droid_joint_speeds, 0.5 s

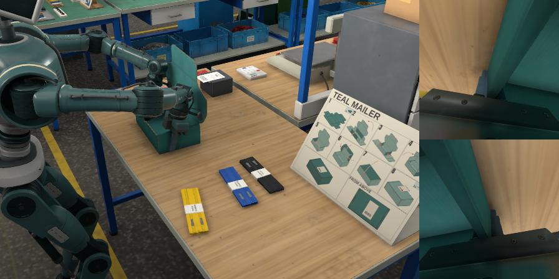R joints 86 23 -110 77 104 -79 49, 463 -117 19, -26 -2 -96, 4 -100 1, 9. L joints 77 29 -93 81 96 -90 54, 445 137 30, -33 -2 -94, 5 -100 0, 9. Torso joints 428. Base. Camera 83 -1348 849, 34 78 -53, 91 -41 -1

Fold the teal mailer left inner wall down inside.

[-0.01, -0.01, 0.00, -0.02, 0.00, 0.00, -0.01, 1.00, -0.02, -0.04, -0.07, -0.08, -0.01, 0.06, -0.05, 0.93, 0.001, 0.000, 0.000, 0.000]
